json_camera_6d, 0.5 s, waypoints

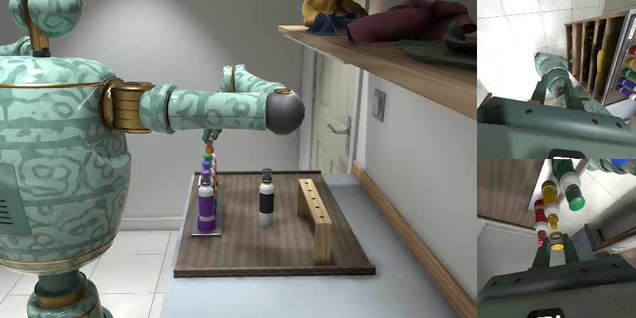R -83 -67 1289, -37 68 64, -72 22 -65, 24. L -589 -138 1405, 25 94 23, 91 -15 -39, 31. Base. Camera 570, 0 -95 -32
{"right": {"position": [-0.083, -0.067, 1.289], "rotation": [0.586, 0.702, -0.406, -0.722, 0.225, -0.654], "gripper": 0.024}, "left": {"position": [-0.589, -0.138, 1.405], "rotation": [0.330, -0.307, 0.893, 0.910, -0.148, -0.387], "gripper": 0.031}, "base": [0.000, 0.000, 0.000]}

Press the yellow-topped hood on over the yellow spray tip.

{"right": {"position": [-0.085, -0.046, 1.300], "rotation": [0.581, 0.710, -0.398, -0.722, 0.224, -0.655], "gripper": 0.000}, "left": {"position": [-0.589, -0.138, 1.405], "rotation": [0.330, -0.307, 0.893, 0.910, -0.148, -0.387], "gripper": 0.031}, "base": [0.000, 0.000, 0.000]}
